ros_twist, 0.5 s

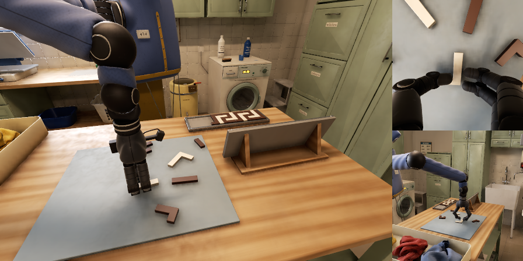R 803 -395 33, 0 0 -100, 95 -30 0, 19, tips 0 -22 158, 15 20 160, -15 20 160. Camera 1202 -486 430, -69 51 -52, 60 80 -1

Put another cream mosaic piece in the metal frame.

twist: {linear: {x: -0.001, y: 0.000, z: -0.025}, angular: {x: 0.00, y: 0.00, z: 0.00}}
gripper: {position: 0.020}
thumb: {thumb_x: 0.000, thumb_y: 0.000, thumb_z: 0.000}
index: {index_x: 0.000, index_y: 0.000, index_z: 0.000}
middle: {middle_x: 0.000, middle_y: 0.000, middle_z: 0.000}
